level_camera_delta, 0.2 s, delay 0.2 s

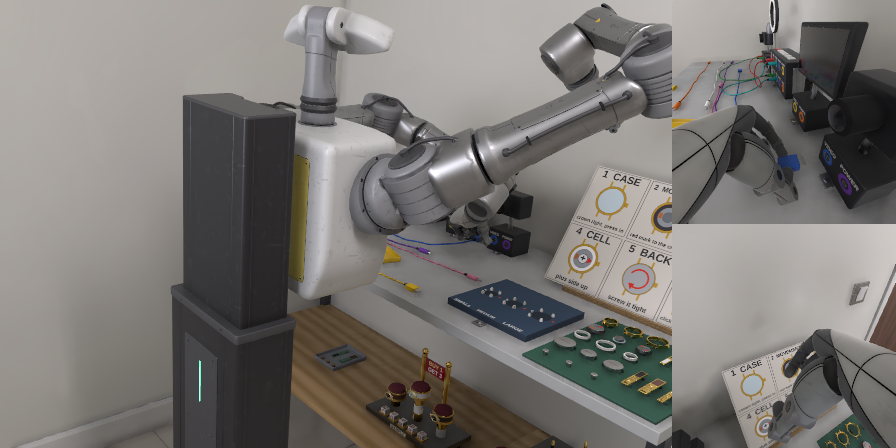R 553 259 1495, 6 81 58, 99 0 -10, 22, tips 15 24 122, 17 77 124, 7 47 80, -11 44 71. L 401 612 1749, 44 83 35, 63 0 -78, 5, tips 17 -36 122, 20 -66 123, 7 -49 66, -11 -47 59. Base. Camera 655, 2 32 95, 100 -6 0

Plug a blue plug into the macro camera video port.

R500500500500500500501t500499500m499500499r500500500 L526515523500498500495t502475489i503524486m500500501r500500501 B500500500
